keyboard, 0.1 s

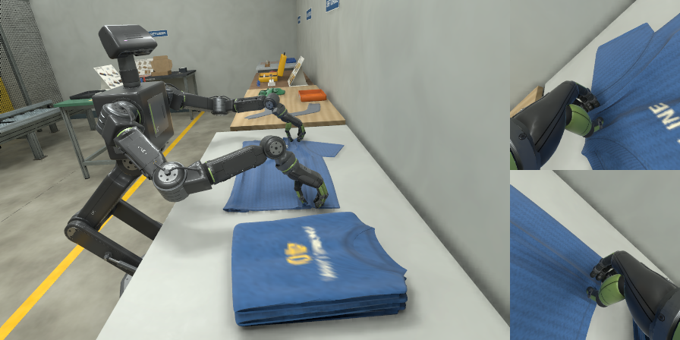R 136 487 805, 2 100 0, 100 -2 -5, 21, tips 15 31 123, 21 66 125, 4 68 125, -13 67 121, -27 69 109. L 164 487 1408, 1 100 0, -100 1 5, 22, tips 15 -31 123, 21 -67 125, 4 -68 125, -13 -67 122, -28 -69 109. Base. Camera 503, -3 41 91, 100 8 0

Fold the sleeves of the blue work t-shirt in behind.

R> z6 thumb 1 2 1 index 0 -1 1 middle 0 -2 1 ring 0 -2 0 little 0 -2 0 L> a1 z4 thumb 1 -5 -1 index 0 2 0 ring 0 6 0 little 0 6 0
